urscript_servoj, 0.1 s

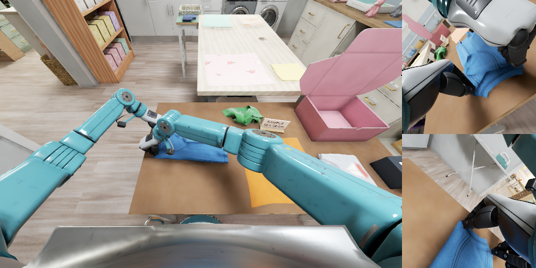R joints 63 -13 -80 57 70 -52 -28, 414 205 829, 0 0 -100, 0 100 0, 0, tips 10 43 125, 18 49 125, 6 45 63. L joints 53 29 -43 64 83 -79 -75, 529 194 829, 0 0 -100, 0 100 0, 0, tips 10 -44 124, 18 -49 125, 6 -45 63. Torso joints 319. Base. Head 0 54. Camera 137 0 1364, 58 0 -81, 0 -100 0
servoj([1.0999, -0.2192, -1.3991, 0.9960, 1.2166, -0.9061, -0.4899]) # right
rq_move(255) # right
set_thumb([0.010, 0.043, 0.125]) # right
set_index([0.018, 0.049, 0.125]) # right
set_middle([0.006, 0.045, 0.063]) # right
servoj([0.9216, 0.5003, -0.7467, 1.1138, 1.4403, -1.3813, -1.3053]) # left
rq_move(255) # left
set_thumb([0.010, -0.044, 0.124]) # left
set_index([0.018, -0.049, 0.125]) # left
set_middle([0.006, -0.045, 0.063]) # left
set_torso([0.319])
set_base([0.000, 0.000, 0.0000])
set_head([-0.0015, 0.9495])

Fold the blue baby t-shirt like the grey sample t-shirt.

servoj([1.1638, -0.2209, -1.4507, 1.0163, 1.2751, -0.8942, -0.4439]) # right
set_thumb([0.018, 0.073, 0.112]) # right
set_index([0.023, 0.023, 0.111]) # right
servoj([0.9386, 0.5228, -0.7371, 1.1445, 1.4559, -1.4172, -1.2790]) # left
set_thumb([0.018, -0.072, 0.112]) # left
set_index([0.022, -0.022, 0.111]) # left
set_base([0.000, 0.000, -0.0001])
